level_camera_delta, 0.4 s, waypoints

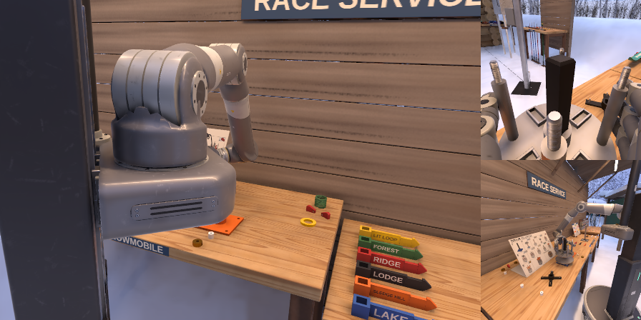R -221 330 1020, -90 19 -39, -40 1 92, 152, tips 0 -93 176, 30 82 179, 0 83 179, -30 83 179. Base. Camera 496, 1 27 96, 100 -5 0

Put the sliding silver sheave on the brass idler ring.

R500501499500500500500t500496497i500504500m500504500r500504500 B500500500
